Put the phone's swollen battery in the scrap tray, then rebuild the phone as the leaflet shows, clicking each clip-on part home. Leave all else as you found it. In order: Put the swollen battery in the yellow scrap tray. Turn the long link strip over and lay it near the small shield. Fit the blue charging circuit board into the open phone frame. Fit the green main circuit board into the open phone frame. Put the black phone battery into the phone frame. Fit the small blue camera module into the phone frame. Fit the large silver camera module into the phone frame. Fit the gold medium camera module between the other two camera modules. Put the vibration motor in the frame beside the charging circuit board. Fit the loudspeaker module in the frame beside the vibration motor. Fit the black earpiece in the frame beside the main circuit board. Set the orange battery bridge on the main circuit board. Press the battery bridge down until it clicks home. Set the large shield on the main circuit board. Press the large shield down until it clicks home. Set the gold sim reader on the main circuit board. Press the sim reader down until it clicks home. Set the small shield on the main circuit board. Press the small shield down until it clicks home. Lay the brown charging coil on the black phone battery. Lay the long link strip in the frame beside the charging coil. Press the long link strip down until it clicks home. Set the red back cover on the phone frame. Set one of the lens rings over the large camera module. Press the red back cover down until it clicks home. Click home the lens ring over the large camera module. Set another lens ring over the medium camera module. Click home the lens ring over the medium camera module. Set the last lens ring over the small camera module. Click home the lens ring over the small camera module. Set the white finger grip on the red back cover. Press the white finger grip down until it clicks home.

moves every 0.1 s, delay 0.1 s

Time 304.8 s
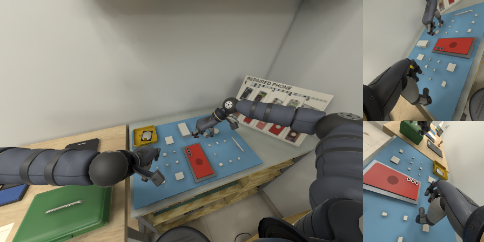C542 R527625355497600499400497491021t517521606i517572608m506544574r490540566l478539560e609560311 L473610306500600500472500404028t516483607i516423607m506457574r490460566l479461560e384558278

R541507540500477499500
R533509532500481499500e466504522
R525510524501485499500
R516508516501490498500
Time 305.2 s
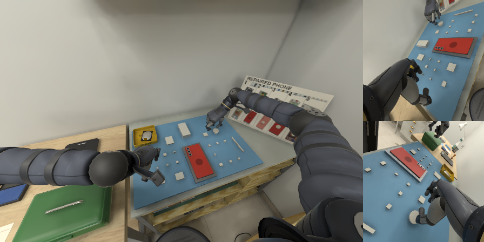C542 R547627374496600497411496454022t517521606i517573608m506544574r490540566l478539560e596564319 L473610306500600500472500404028t516483607i516423607m506457574r490460566l479461560e384558277

R508507507500494498500
R503504502
hold
hold
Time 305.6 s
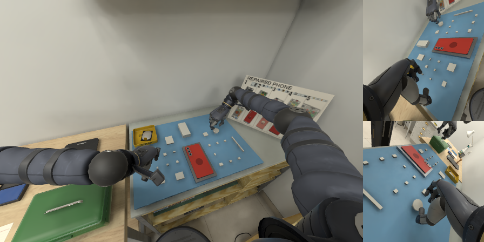C542 R552630379497600497417496445022t517521606i517573608m506544574r490540566l478539560e589565323 L473609306500600500472500404028t516483607i516423607m506457574r490460566l479461560e384557278

hold
R501506501501500500500
R502513501502500500500
R502516500
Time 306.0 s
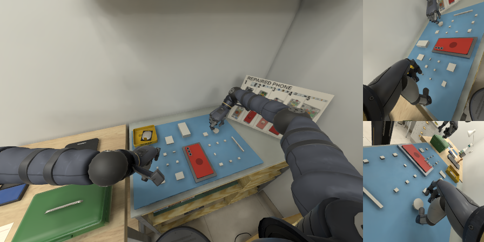C542 R552631379498600498417497445022t517521606i517573608m506544574r490540566l478539560e589566323 L473609306500600500472500404028t516483607i516423607m506457574r490460566l479461560e384557278

R501514500
R500510500
R499506500
R499503499
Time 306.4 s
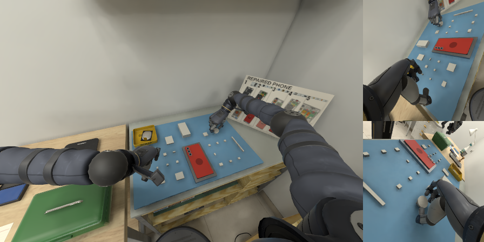C542 R553637379498600499417498445022t517521606i517573608m506544574r490540566l478539560e587569323 L473609306500600500472500404028t516483607i516423607m506457574r490460566l479461560e384557278

hold
hold
hold
R500500500t501505500i501495500
hold
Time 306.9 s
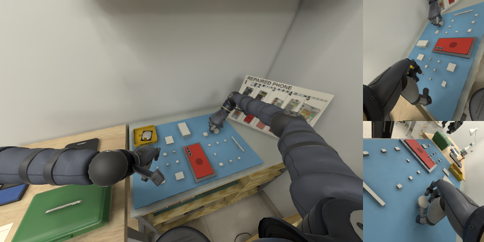C542 R552637379498600499417498445022t517521606i517573608m506544574r490540566l478539560e587569323 L473609306500600500472500404028t516483607i516423607m506457574r490460566l479461560e384557278

Ri500495500
Rt500499500i500499500
Rt499501499i500497499m500500498r500501498l501501498
Rm500500497r500500497
Rt500503499i501496499m500500497l501500497
